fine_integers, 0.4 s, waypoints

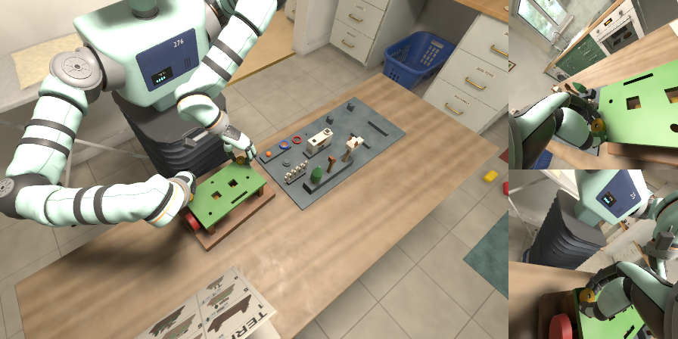R 433 -207 120, 0 0 -100, -63 77 0, 20, tips 13 22 104, 20 55 105, 5 55 104. L 439 -39 121, 0 0 -100, -81 -58 0, 20, tips 13 -24 104, 20 -57 105, 5 -56 105. Base. Camera 767 -285 699, -40 37 -84, 69 73 -1
43320,-20658,12028,10527,-29563,-31,2001,1263,2241,10410,1973,5534,10495,520,5469,10446,43929,-3895,12087,27921,-14333,17,1982,1269,-2403,10417,1998,-5682,10486,524,-5608,10520,0,0,0

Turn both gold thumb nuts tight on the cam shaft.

43199,-20663,12034,1901,-31336,53,45,1663,5352,9071,1751,4054,9968,419,3869,9746,43812,-3986,12059,22904,-21443,56,198,1428,-4088,9864,1862,-4915,10336,436,-4576,10188,12,-1,0
